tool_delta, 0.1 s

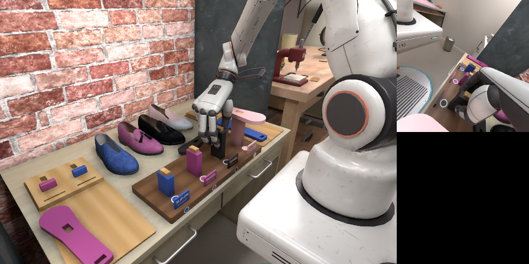R 65 400 680, 7 100 -7, -67 -1 -74, 17, tips 22 47 176, 34 85 178, 9 85 177, -14 61 79, -31 59 72. Base. Camera 495, 0 48 88, 100 0 0

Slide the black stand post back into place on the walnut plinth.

R500500500500500500505t500497500i500503500m500503500r499500500l501500500 B500500500
